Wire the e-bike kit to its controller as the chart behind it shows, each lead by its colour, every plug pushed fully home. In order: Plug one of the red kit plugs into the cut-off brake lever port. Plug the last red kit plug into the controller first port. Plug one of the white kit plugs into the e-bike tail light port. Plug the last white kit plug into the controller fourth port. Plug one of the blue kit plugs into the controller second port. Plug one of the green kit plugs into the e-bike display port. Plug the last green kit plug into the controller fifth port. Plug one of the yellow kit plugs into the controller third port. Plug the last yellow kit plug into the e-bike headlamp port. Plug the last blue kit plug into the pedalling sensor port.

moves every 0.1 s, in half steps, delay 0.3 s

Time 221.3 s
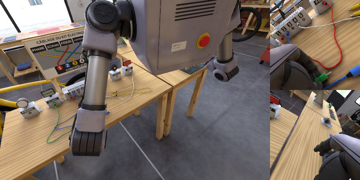C539 R575615488498600499466500594096t515488623i526606624m505606625r484606622l460602603e620598399 L420665388503600499557497418007t515464624i522441625m505443625r489460562l473462556e462584299

Lr500499497l500499498
hold
hold
L499478504500494500500r500499499l500499498
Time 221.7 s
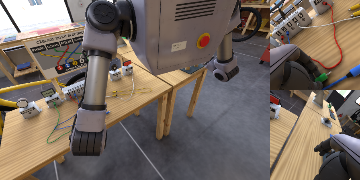C539 R575615488498600499466500594096t515488623i526606624m505606625r484606622l460602603e620598399 L420665388503600499557497418007t515464624i521441625m505443625r489460559l473462554e462584299

L494452515500488500500
L486448537502472501500
L477462553502456501500
L477478566500446500500
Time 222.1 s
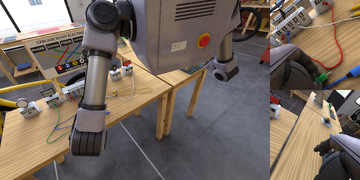C539 R575615488498600499466500594096t515488623i526606624m505606625r484606622l460602603e620598399 L420663388503600499559497419007t515464624i521441625m505443625r488459557l473461552e461584299

L475492565499444502500
L474498567499444502500
L475500565500446500500
L474498567500446500500
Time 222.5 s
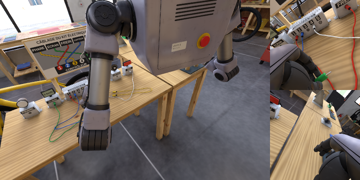C539 R575615488498600499466500594096t515488623i526606624m505606625r484606622l460602603e619598399 L416655398503600501579498439007t515464624i521441625m505443625r488458556l472461551e464592308

L475498565499446502500
L477500566497444501500
L476500568497444501500
L475498565499446502500
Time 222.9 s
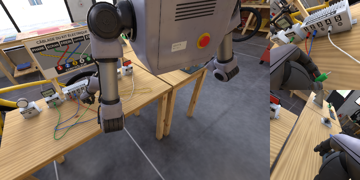C539 R575615488498600499466500594096t515488623i526606624m505606625r484606622l460602603e619598399 L410654413503600503597498477007t515464624i521441625m505443625r488458556l472461551e471604333

L476498563499446502500
L475498565499446502500
L476496563499448502500
L480496552500456500500
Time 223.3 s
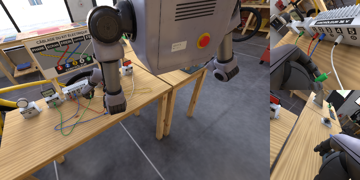C539 R575615488498600499466500594096t515488623i526606624m505606625r484606622l460602603e619598399 L405654427501600503598499519007t515464624i521441625m505443625r488458556l472461551e470607359

L486498537498468499500
L493500519498484499500
L497500507500496500500
hold
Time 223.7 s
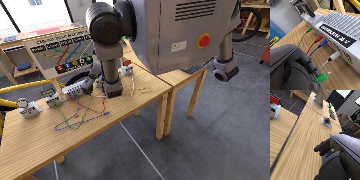C539 R575615488498600499466500594096t515488623i526606624m505606625r484606622l460602603e619598399 L400653440499600503584499554007t515464624i521441625m505443625r488458556l472461551e464602382

hold
L496504505500502500500
L491508512498504499500
L487508517498506499500
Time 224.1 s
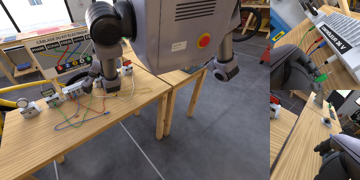C539 R575615488498600499466500594096t515488623i526606624m505606625r484606622l460602603e620598399 L399654443499600502580499560007t515464624i521441625m505443625r488458556l472461551e462600387

L486508520498506499500
L491508513
L492506510500502500500
L493504508
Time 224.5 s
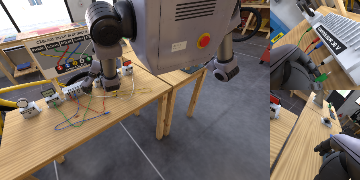C539 R575615488498600499466500594096t515488623i526606624m505606625r484606622l460602603e620598399 L397655445500600501581500558007t515464624i521441625m505443625r488458556l472461551e461598390

L492500510
L495498507
hold
L500500500
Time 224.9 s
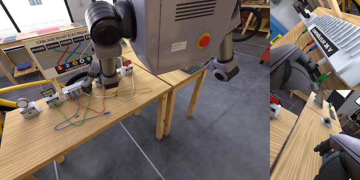C539 R575615488498600499466500594096t515488623i526606624m505606625r484606622l460602603e620598399 L395656447500600500582500557007t515464624i521441625m505443625r488458556l472461551e459596393

hold
hold
L499500502
L499502502
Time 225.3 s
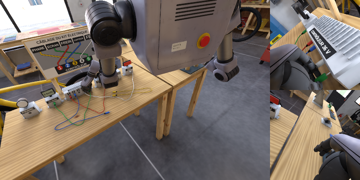C539 R575615488498600499466500594096t515488623i526606624m505606625r484606622l460602603e620598399 L395656448500600500582500557007t515464624i521441625m505443625r488458556l472461551e458596394

L499502504
L498500506
hold
hold
hold
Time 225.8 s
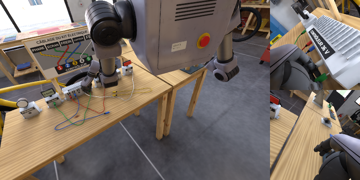C539 R575615488498600499466500594096t515488623i526606624m505606625r484606622l460602603e620598399 L394657449500600500582500557007t515464624i521441625m505443625r488458556l472461551e458596394

L496500505
L493500508
L492498510502500501500
L494496510
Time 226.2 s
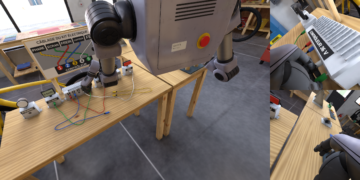C539 R575615488498600499466500594096t515488623i526606624m505606625r484606622l460602603e620598399 L394656449500600500582500557007t515464624i521441625m505443625r488458556l472461551e458595395

hold
hold
hold
hold
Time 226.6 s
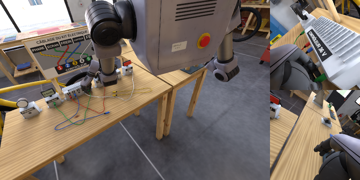C539 R576615487498600499466500594096t515488623i526606624m505606625r484606622l460602603e620598399 L393657450500600500582500557007t515464624i521441625m505443625r488458556l472461551e457594396

L495496507t502486496i499507498m500506497r500499499l500499500
L494496510t503485495i499508498m500507497
L492494514
L492494516504502501500
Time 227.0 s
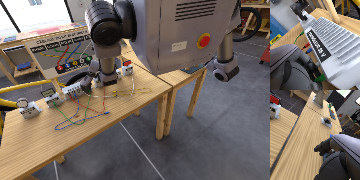C539 R576615487498600499466500594096t515488623i526606624m505606625r484606622l460602603e620598399 L393656451500600501582500557007t515464624i521441625m505443625r488458556l472461551e457594396

hold
hold
hold
L492492514t504483494i499510496m500509496
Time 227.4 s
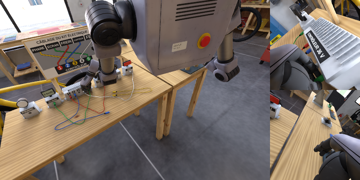C539 R576615487498600499466501594096t515488623i526606624m505606625r484606622l460602603e620598399 L393656451500600501583499557006t514463624i521441625m505443625r488457555l472460551e457593397

L489492517t504482493m500509495
L488492521503500503500t504481493i499511496m500510495
L486490525i499510496
L486490525t503481492
hold
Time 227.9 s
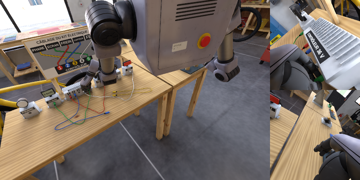C539 R576615487498600499466501594096t515488623i526606624m505606625r484606622l460602603e620598399 L392656451500600501582499557006t514463624i521442625m505443625r488457555l472460551e456593398

hold
hold
L494494510
L497496503503500499500
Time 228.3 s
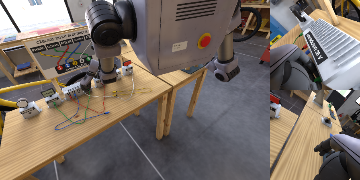C539 R576615487498600499466501594096t515488623i526606624m505606625r484606622l460602603e620598399 L392656452500600501582500557006t513463624i521442625m505443625r488457555l472460551e456592399

L501498498501500498500
L502502494498500499500
L502502494
L502502494t502483494i499509497m500507497
Lt502481493i499510496m500508496
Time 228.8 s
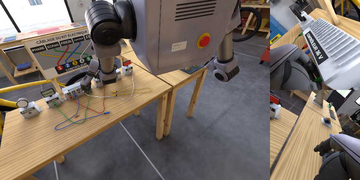C539 R575615488498600499466500594096t515488623i526606624m505606625r484606622l460602603e620598399 L392656452500600501582499557006t514463623i521442625m505443625r488457555l472460551e456593398

hold
L501500498500500500500t501481493
hold
hold
hold
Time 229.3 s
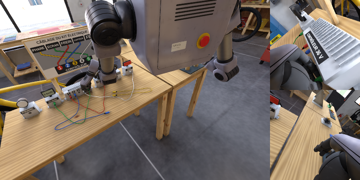C539 R575615488498600499466500594096t515488623i526606624m505606625r484606622l460602603e620598399 L392656452500600501582499557006t515463624i521442625m505444625r488457555l472460551e456593398

L500500500
hold
hold
L501500498
Lt501482493i499510497
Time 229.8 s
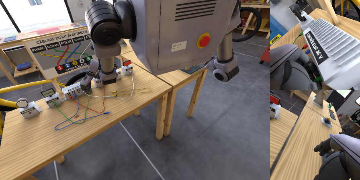C539 R575615488498600499466500594096t515488623i526606624m505606625r484606622l460602603e620598399 L392656452500600501582499557006t514463624i521441625m505443625r488457555l472460551e456593398

Lt500491497i500505498m500504498
Lt500501500i500500499m500501500
Li500499500m500499500
Lt500501500
Li500499501m500499500
Lt500501500i500499500m500498500
Lt500505500i500495500m500493500r500501501l500500501
Lt500507500r500501505l500501504
Lr500502508
Lt500503500m500497500r500502508l500501504
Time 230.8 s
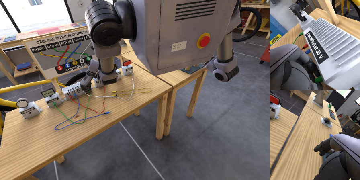C539 R575615488498600499466500594096t515488623i526606624m505606625r484606622l460602603e620598399 L392656452500600501582499557010t514466624i522439626m505442625r488457555l472460551e456593398

Lm500497501r500501505l500501504
Lt501500500r500501503l500501504
L508488495500498500500l500501503
L522470483502492501500l500501502
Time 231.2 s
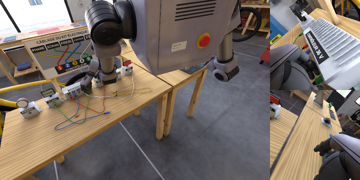C539 R575615488498600499466500594096t515488623i526606624m505606625r484606622l460602603e620598399 L392656452500600501582499557022t514472624i522435625m505436625r489459563l473461555e456593398

L545458472502480501500m500501500
L566454468501468503500
L571462472502464501500
L560472478500468500500
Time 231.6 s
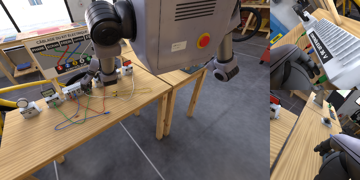C539 R575615488498600499466500594096t515488623i526606624m505606625r484606622l460602603e620598399 L394653450500600502581499559023t515472624i522435625m505433626r489460566l473462559e458595395

L535484488498478499500
L514494497
hold
hold
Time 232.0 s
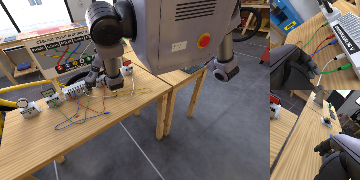C539 R576615488498600499466500594096t515488623i526606624m505606625r484606622l460602603e620598399 L408645444498600503564499577023t515472624i522435625m505434626r489460566l473462559e466598392

L500500500
B501498502
B503493507
B505485513
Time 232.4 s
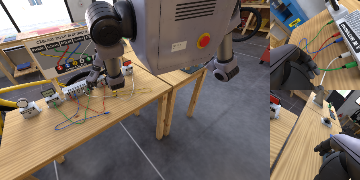C539 R575615488498600499466500594096t515488623i526606624m505606625r484606622l460602603e620598399 L410644443498600502561499579023t515472624i522435625m505434626r489460566l473462559e467598392

B508477519
B511470526
B514464532
B516458538
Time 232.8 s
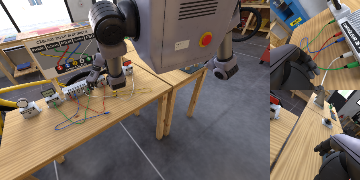C539 R575615492498600499463500593096t515488623i526606624m505606625r484606622l460602603e621598403 L411644443498600502559499581023t515472624i522435625m505434626r489460566l473462559e469598393

B518453542
B520448546
B523444550
B524441552
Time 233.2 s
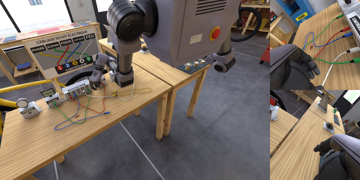C539 R576615508498600499454500589096t515488623i526606624m505606625r484606622l460602603e629598422 L417644442498600502550499586023t515472624i522435625m505434626r489460566l473462559e479598398

B525438555
B525437556
B526436557
B527435559
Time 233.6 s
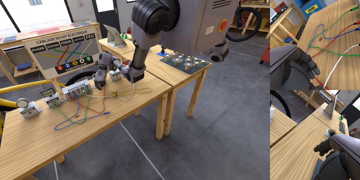C539 R572615532499600498440500580096t515488623i526606624m505606625r484606622l460602603e639598454 L426644442498600502536499593023t515472624i522435625m505434626r489460566l473462559e494598408

B527436558
B525438556
B524439554
B523441552
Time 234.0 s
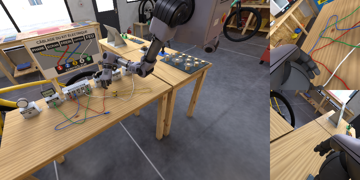C539 R564615558499600498427500568096t515488623i526606624m505606625r484606622l460602603e643598493 L437644444498600502519499598023t515472624i522435625m505434626r489460566l473462559e509598421

B522446548
B520451545
B517457539
B515461534
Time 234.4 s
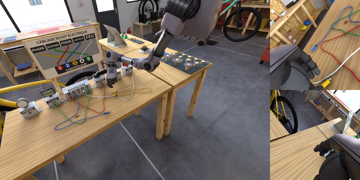C539 R553615580499600498417501556096t515488623i526606624m505606625r484606622l460602603e641598530 L446644447498600501503499600023t515472624i522435625m505434626r489460566l473462559e521598437

B512468528
B509474523
B506482517
B504489510
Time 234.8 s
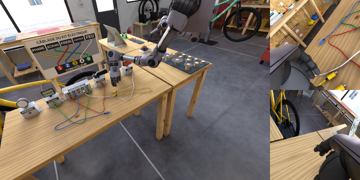C539 R543615595499600498411501546096t515488623i526606624m505606625r484606622l460602603e636598557 L451644450497600501491499600023t515472624i522435625m505434626r489460566l473462559e527598450

hold
hold
hold
hold
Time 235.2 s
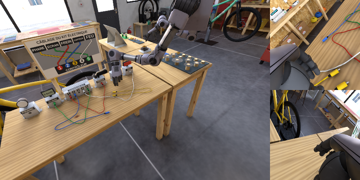C539 R538615600499600498409500542096t515488623i526606624m505606625r484606622l460602603e632598568 L453644451497600501487499599023t515472624i522435625m505434626r489460566l473462559e530598455

hold
hold
L498504499
L489526502
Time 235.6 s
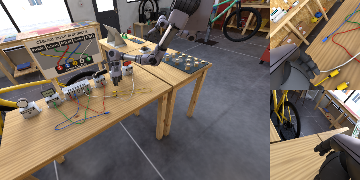C539 R538615599499600498409500542096t515488623i526606624m505606625r484606622l460602603e633598568 L453644450497600500487499599023t515472624i522435625m505434626r489460566l473462559e530598455

L480548503500502500500
L475562503502504501500
L478570502
L487558501
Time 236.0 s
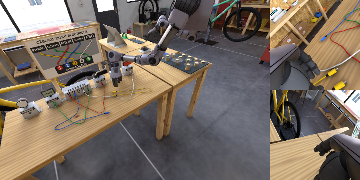C539 R538615599499600498409500542096t515488623i526606624m505606625r484606622l460602603e633598568 L451648451498600500487499599023t515472624i522435625m505434626r489460566l473462559e529598455

L495542502
L501532503
L502524501501500498500
hold
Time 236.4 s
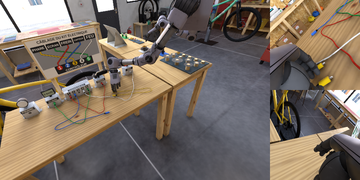C539 R538615599499600498409500542096t515488623i526606624m505606625r484606622l460602603e632598568 L447661451498600501488499599023t515472624i522435625m505434626r489460566l473462559e523595457

L502506501
hold
hold
L502504501t500498500i500503500m500503500
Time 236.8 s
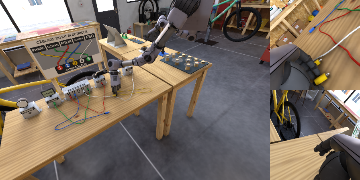C539 R538615599499600498409500542096t515488623i526606624m505606625r484606622l460602603e633598568 L448665451498600501488499599022t515472624i522435625m505435625r489460566l473462559e521593457

Lt500496500i500504500m500504500
Li500504500m500505500
L503504503502502501500t500497500i500505500m500505500
Lt500497500i499505500m500505500
L503504503t500497500i499506500m500505500
Lt500497500i499507499m500505500
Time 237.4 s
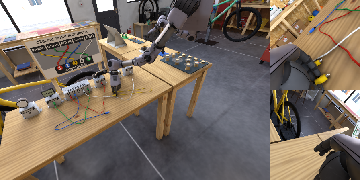C539 R538615599499600498409500542096t515488623i526606624m505606625r484606622l460602603e633598568 L447665451498600501488499599015t515469624i522438625m505439625r489460566l473462559e522594457

Lt500501500i499507499m500501500
Lt499500500i500503499
L503506503t500494498i500502499m500502499l500500499
Lt501489497i500504498m500504498r500500498l500500498
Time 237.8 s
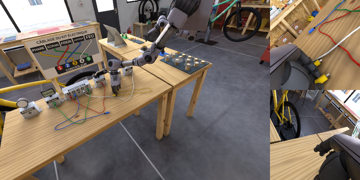C539 R538615599499600498409500542096t515488623i526606624m505606625r484606622l460602603e633598568 L447665451498600501489499599009t515467624i521443626m505444626r489460566l473462559e522594457

Lt502487496i500505498m500505498r500500497l500500497
hold
Li500506498m500505498r500500497l500500498
Lt501490497r500500497l500500498
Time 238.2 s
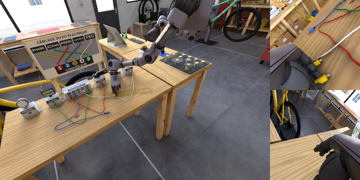C539 R538615599499600498409500542096t515488623i526606624m505606625r484606622l460602603e633598568 L447665451498600501489499599007t515466624i521443625m505444625r489460565l473462558e522594457

Ll500500498
L502502501r500500497l500500498
L498480493500508500500
L495458481500518500500r500499497l500499498
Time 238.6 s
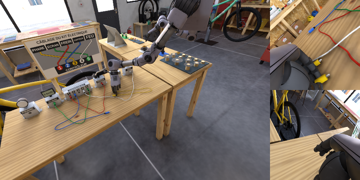C539 R538615599499600498409500542096t515488623i526606624m505606625r484606622l460602603e633598568 L447665451498600501489499599007t515466624i521443625m505444625r489460561l473462555e522594457

L488454463500536500500
L483462449500550500500
L483472444500556500500r500499499l500499498
L483480444499556502500
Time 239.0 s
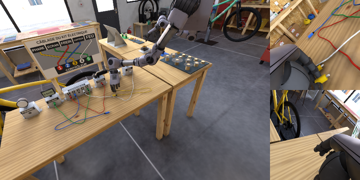C539 R538615599499600498409500542096t515488623i526606624m505606625r484606622l460602603e633598568 L447659449498600502499498600007t515466624i521443625m505445625r488460558l473462553e525596455

L483484444499556502500
L483484444500556500500r500498499l500499499
L482484446500556500500
L482484446499554502500
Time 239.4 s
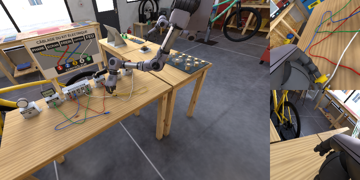C539 R538615599499600498409500542096t515488623i526606624m505606625r484606622l460602603e633598568 L443653436498600502540499592007t515466624i521443625m505445625r488459556l472461551e533602442

L487486456499546502500
L491490469500534500500
L494494483500518500500
hold
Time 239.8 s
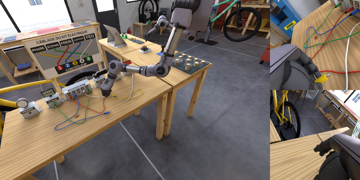C539 R538615599499600498409500542096t515488623i526606624m505606625r484606622l460602603e633598568 L439650424499600502574499567007t515466624i521443625m505445625r488457555l472460550e538603424

hold
hold
hold
hold
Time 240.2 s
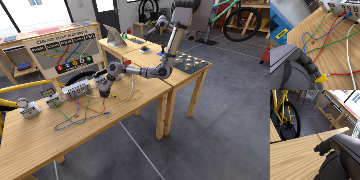C539 R538615599499600498409500542096t515488623i526606624m505606625r484606622l460602603e633598568 L438649421499600502581499558007t515466624i521443625m505445625r488457555l472460550e539601417

L501502498
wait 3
B503502500
B513507500
B526514499
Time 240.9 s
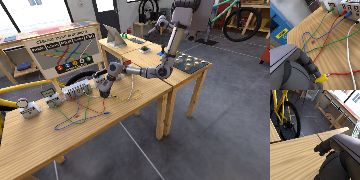C539 R538615599499600498409500542096t515488623i526606624m505606625r484606622l460602603e632598568 L438649421499600502581499558007t515466624i521443625m505445625r488457555l472460550e539601417

B537520499
B546525500
B550527500
B550527499
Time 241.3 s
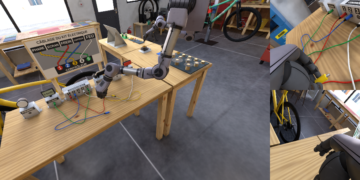C539 R530615599499600498409500542096t515488623i526606624m505606625r484606622l460602603e626598568 L430649421499600502581499558007t515466624i521443625m505445625r488457555l472460550e533601416

B544524499
B536519499
B524513500
B511506500
